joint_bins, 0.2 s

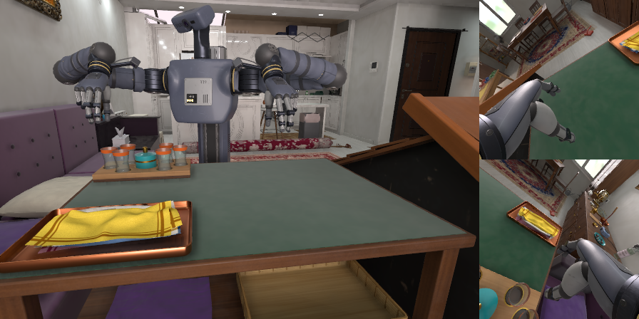R joints 97 51 -85 116 67 -70 52, 546 -149 203, 7 2 -100, 95 29 7, 81, tips 15 -1 124, 24 95 125, 7 95 125, -10 41 66, -21 39 59. L joints 96 75 -83 127 62 -93 78, 474 352 189, 0 0 -100, -86 -50 0, 93, tips 15 7 124, 24 -101 126, 6 -101 125, -10 -40 66, -22 -39 59. Torso joints 574. Base. Camera 1235 387 286, -95 -17 -26, -18 98 0

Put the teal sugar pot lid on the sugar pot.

128 127 132 111 135 134 109 239 128 125 128 128 131 128 128 132 128 128 128 128 128 128 128 130 128 130 127 130 126 127 255 128 130 127 128 126 127 128 127 128 128 128 128 128 128 128 128 128 128 128
